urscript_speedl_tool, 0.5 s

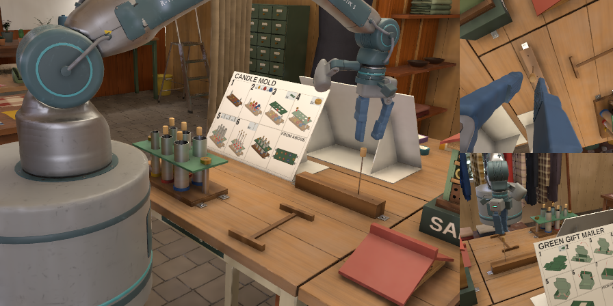R 341 320 1068, -1 100 0, -100 -1 -6, 26. Base. Camera 522, 1 33 94, 100 -3 0

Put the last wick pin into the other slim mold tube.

speedl(in_tool([0.000, -0.002, 0.012, 0.00, 0.00, 0.00]), a=5)
rq_move(181)
set_base([0.000, 0.000, 0.000])
